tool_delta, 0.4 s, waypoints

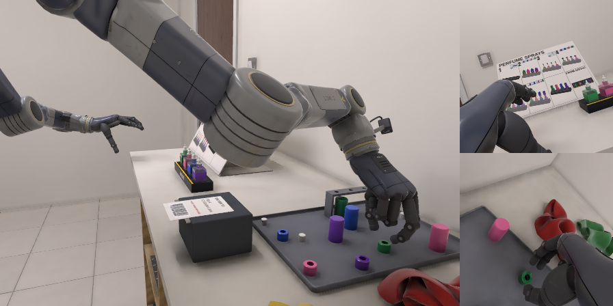R 282 264 515, 0 100 0, 49 0 -87, 31, tips 15 24 124, 24 69 125, 6 70 125, -10 40 66, -22 40 59. L -363 220 1110, 73 66 -15, -67 66 -33, 96, tips 15 12 123, 21 -106 124, 4 -106 125, -13 -107 122, -28 -104 102. Base. Camera 1149, 0 24 97, 100 -1 0

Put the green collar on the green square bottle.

R499500525499500499501t500499500i500500500m500500500r500500499l501499500 L500500500 B500500500
